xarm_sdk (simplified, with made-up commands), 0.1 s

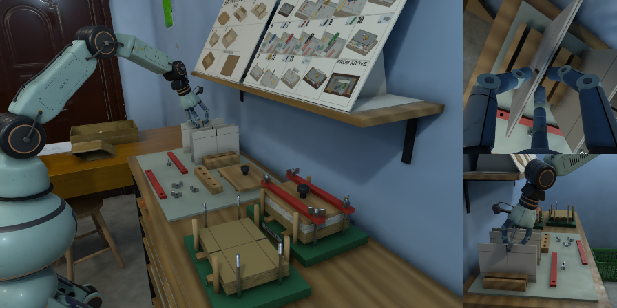R 674 56 142, 36 -13 -92, -33 -94 1, 23, tips 0 -20 147, 17 10 147, -17 10 147. Base. Camera -191 -1073 513, 64 69 -35, 72 -69 -4
arm.set_servo_cartesian([674.0, 56.5, 142.3, 179.6, -22.7, -19.4])
arm.set_gripper_position(140)
arm.move_thumb(0.0, -20.1, 146.5)
arm.move_index(16.9, 9.8, 146.6)
arm.move_middle(-17.0, 9.5, 146.7)
base.move(0.0, 0.0, 0.0)

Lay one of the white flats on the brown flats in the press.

arm.set_servo_cartesian([674.0, 56.7, 139.2, 179.6, -22.8, -19.4])
arm.set_gripper_position(138)
arm.move_thumb(0.0, -20.2, 146.5)
arm.move_index(17.0, 9.8, 146.5)
arm.move_middle(-17.2, 9.5, 146.6)
base.move(-0.1, -0.2, 0.0)
